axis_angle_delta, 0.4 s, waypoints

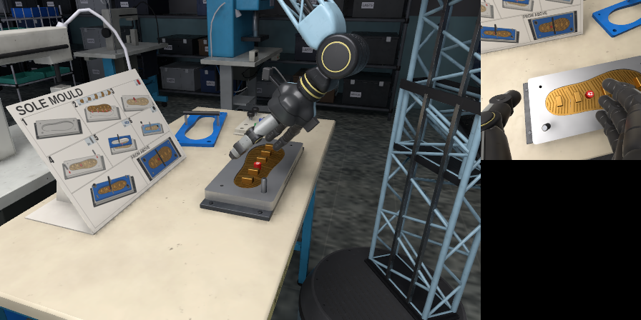R 536 85 141, 47 -45 -76, -75 -66 -7, 129, tips 0 -78 176, 30 74 178, 0 74 178, -30 74 178. Camera 773 835 454, -23 -88 -42, -97 26 0

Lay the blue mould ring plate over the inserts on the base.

position: 0.8 -10.0 1.5; rotation: 0.68 -0.38 0.62 17.0; gripper: 10.3; thumb: 0.0 1.1 -0.1; index: 0.0 -1.7 0.0; middle: 0.0 -1.7 0.0; ring: 0.0 -1.7 0.0
